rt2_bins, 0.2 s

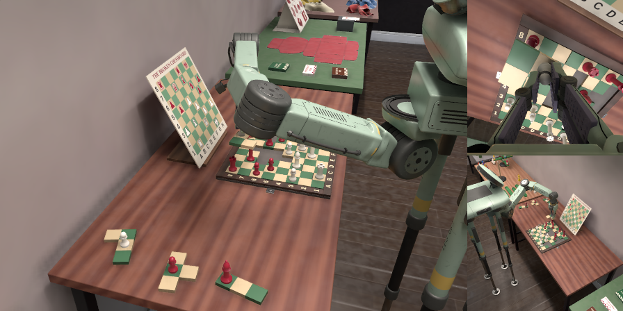R 641 -210 159, 0 0 -100, 35 -94 0, 15. Base. Camera 432 868 731, 18 -83 -53, -98 -22 1

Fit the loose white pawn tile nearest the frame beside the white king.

0 100 95 128 128 128 131 255 128 128 128
